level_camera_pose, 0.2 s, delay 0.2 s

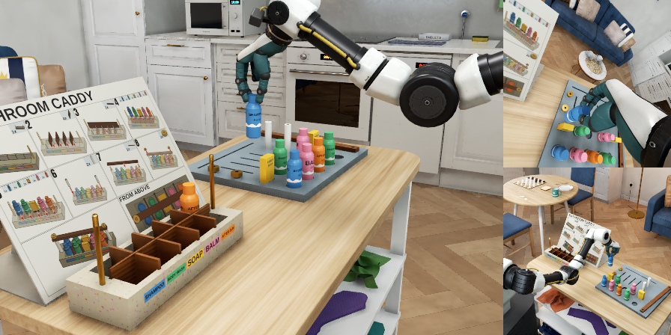R 3 212 1112, 0 100 0, -74 0 67, 14, tips 15 32 125, 24 60 126, 6 60 125, -11 43 56, -22 42 51. Base. Camera 429, 0 32 95, 100 1 0
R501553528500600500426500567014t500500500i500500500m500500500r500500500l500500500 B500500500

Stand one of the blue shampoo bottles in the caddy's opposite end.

R501553528500600500426500567000t502513496i498492497m500495498l501500500 B500500537
